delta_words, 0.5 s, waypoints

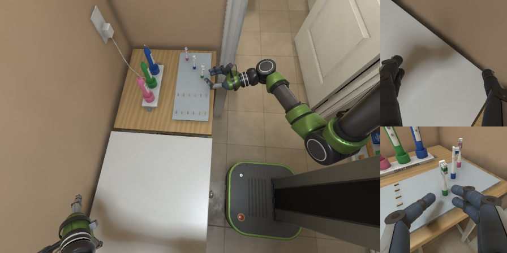R 44 712 507, -79 37 49, 53 -1 85, 26, tips 0 -22 145, 12 21 147, -12 21 147. L -344 593 -73, -39 92 7, -39 -24 89, 126, tips 0 75 145, 12 -74 147, -12 -74 147. Base. Camera 761, -6 93 35, 100 7 0

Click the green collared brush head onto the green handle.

R left 31 down 13 away 18 tipnear 1 open 1t500500501i500500500m500500500 L right 0 tipaway 0 B500500500
